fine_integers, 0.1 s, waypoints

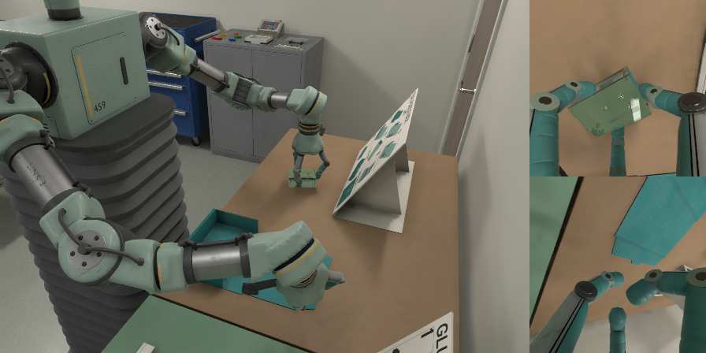R 610 -131 94, 0 50 -87, 0 87 50, 10, tips 0 0 146, 17 9 108, -17 10 109. L 465 371 43, 0 0 -100, 95 31 0, 59, tips 0 35 146, 33 -19 146, -34 -19 146. Base. Camera 725 -655 688, -31 79 -53, 93 36 1
61037,-13095,9433,24,-30337,-8077,990,0,5,14642,1681,939,10823,-1703,958,10852,46465,37103,4310,-18418,-25417,-22,5935,0,3548,14563,3326,-1894,14600,-3419,-1932,14607,0,0,0

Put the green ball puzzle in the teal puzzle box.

61023,-13162,9459,27,-30333,-8099,1034,0,-31,14717,1693,940,10877,-1694,955,10860,45336,32671,11309,-18416,-25406,-13,4454,0,807,13481,-241,99,12841,281,-32,12807,69,-3,1
